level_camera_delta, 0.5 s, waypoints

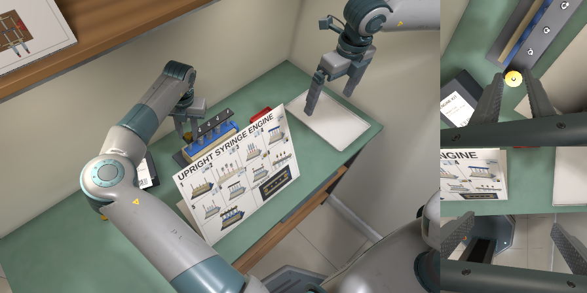R 297 611 563, 0 100 0, 87 0 49, 128. L -108 802 587, 0 100 0, 99 0 -13, 35. Base. Camera 977, 0 83 56, 100 0 0

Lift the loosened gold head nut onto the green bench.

R500500500500500500500 L500497500500468500465 B500500500
